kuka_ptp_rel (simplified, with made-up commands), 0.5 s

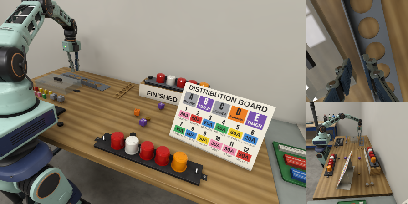R joints -27 61 -3 53 2 67 -55, 622 291 102, -2 -1 -100, 98 -18 -2, 24. Torso joints 435. Base. Camera -302 -611 558, 82 29 -49, 37 -93 8

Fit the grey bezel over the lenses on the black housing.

PTP_REL {A1 -0.50, A2 4.72, A3 0.47, A4 -5.54, A5 -0.51, A6 0.88, A7 -0.82}
